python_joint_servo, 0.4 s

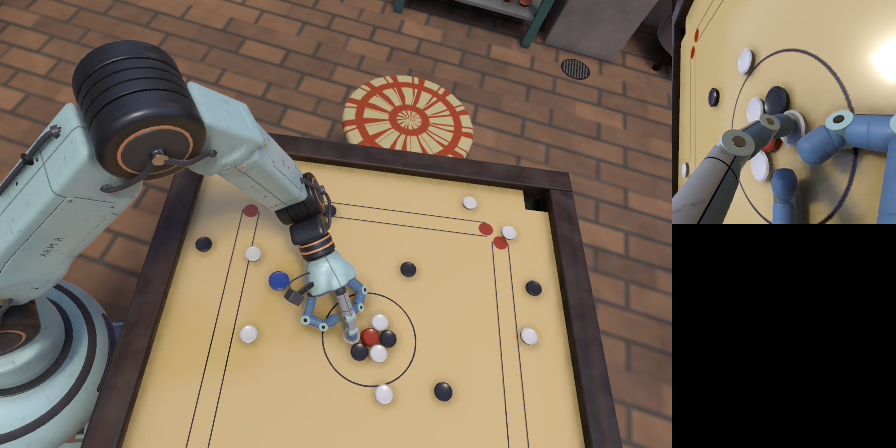R joints -17 28 114 -78 62 -29, 479 -62 18, 27 -78 -57, -18 54 -82, 10, tips 0 0 147, 17 9 109, -16 10 108. Torso joints 61. Base. Camera 348 -272 800, 16 47 -87, 98 -18 8
arm.servo_j([-0.300, 0.494, 1.989, -1.358, 1.077, -0.501])
arm.gripper.move(0.010)
arm.move_thumb(0.000, 0.000, 0.147)
arm.move_index(0.017, 0.009, 0.109)
arm.move_middle(-0.016, 0.010, 0.108)
torso.move(0.061)
base.move(0.000, 0.000, 0.000)

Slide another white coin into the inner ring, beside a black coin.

arm.servo_j([-0.302, 0.479, 1.986, -1.347, 1.082, -0.522])
arm.gripper.move(0.011)
arm.move_thumb(0.000, 0.002, 0.145)
arm.move_index(0.017, 0.010, 0.109)
arm.move_middle(-0.017, 0.009, 0.109)
